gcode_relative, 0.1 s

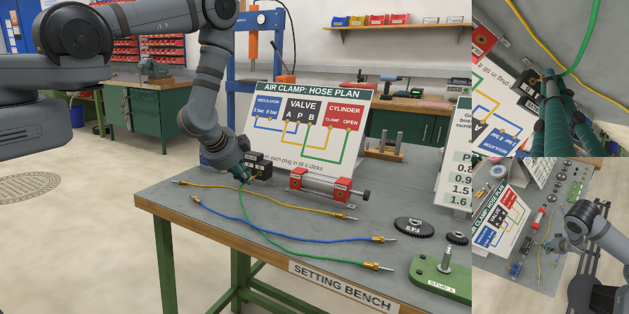R 570 -201 908, 68 -1 -74, -74 0 -68, 10. Camera -158 -671 1283, 77 54 -34, 57 -82 0

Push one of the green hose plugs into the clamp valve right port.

G91 G1 X0.6 Y0.6 Z-0.2 A0.0 B0.0 C0.0 S0.0
